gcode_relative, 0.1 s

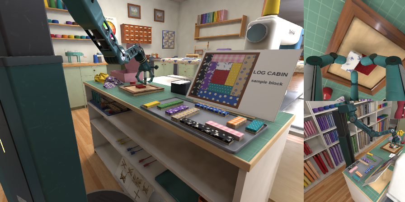R 649 31 43, 0 0 -100, -85 53 0, 38, tips 0 -30 137, 22 13 136, -22 13 135. Base. Camera -315 -451 261, 87 39 -31, 41 -91 -1

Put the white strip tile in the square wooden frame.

G91 G1 X-0.9 Y1.3 Z-1.5 A0.0 B0.0 C0.0 S23.1
